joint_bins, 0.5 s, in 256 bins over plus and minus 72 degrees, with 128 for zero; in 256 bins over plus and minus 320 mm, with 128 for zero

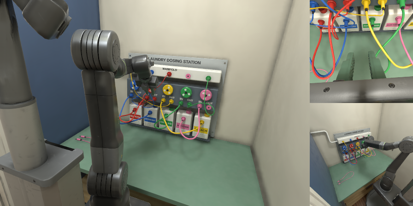R joints -16 4 92 -11 47 18, 536 37 378, 62 3 -78, 5 -100 0, 25. Torso joints 416. Base. Camera -345 -300 663, 89 31 -35, 34 -94 4

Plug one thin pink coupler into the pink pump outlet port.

110 130 139 151 114 91 59 128 128 128 128
